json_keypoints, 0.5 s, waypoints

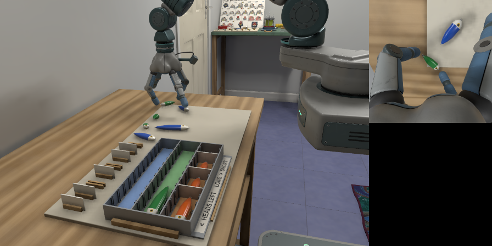R 590 -150 34, 0 0 -100, 70 71 0, 66, tips 0 -43 158, 124 0 138, 0 43 158, -124 0 138. Base. Camera 235 796 370, 28 -88 -39, -96 -29 -4
{"arm": {"points": [590.0, -150.5, 153.7, 559.2, -181.1, 33.7, 620.0, -119.6, 33.7], "thumb": [0.0, -42.9, 157.9], "index": [123.6, 0.0, 138.4], "middle": [0.0, 42.6, 157.8], "ring": [-123.8, 0.0, 138.3]}, "base": [0.0, 0.0, 0.000]}

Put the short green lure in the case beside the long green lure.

{"arm": {"points": [591.1, -147.3, 142.1, 565.5, -173.3, 22.1, 616.5, -121.2, 22.1], "thumb": [0.0, -36.0, 156.9], "index": [123.0, 0.0, 139.0], "middle": [0.0, 35.7, 156.8], "ring": [-123.4, 0.0, 138.5]}, "base": [0.1, 0.0, 0.000]}
